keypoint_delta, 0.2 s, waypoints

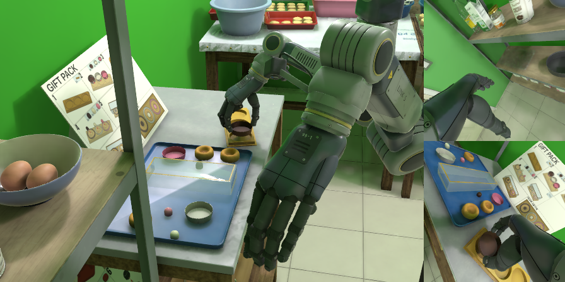R 56 677 1262, 0 100 0, -95 0 -30, 56, tips 15 11 124, 24 82 126, 6 82 125, -10 42 56, -22 42 51. L 75 424 507, 0 100 0, 70 0 71, 96, tips 15 12 123, 21 -106 124, 4 -106 125, -13 -107 122, -28 -104 102. Base. Camera 726, -2 50 87, 100 4 0

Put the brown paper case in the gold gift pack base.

R500502501485500495514500504t500511499i499494500m500494499r500500500l500500500 L500500500 B500500500
